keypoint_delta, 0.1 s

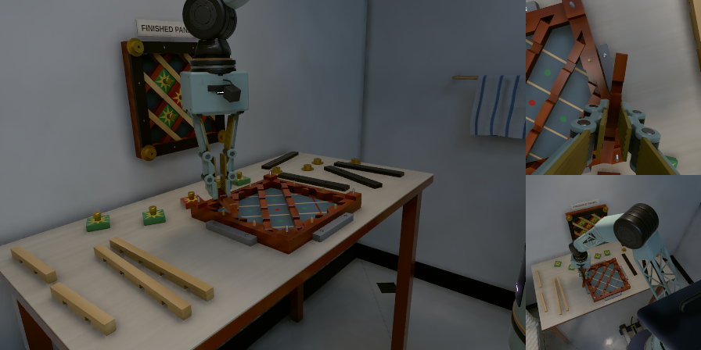R -103 254 758, -2 100 0, -90 -2 -43, 15. Base. Camera 359, -1 29 96, 100 3 0

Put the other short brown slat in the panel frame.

R548500523492499493517501509 B500500500
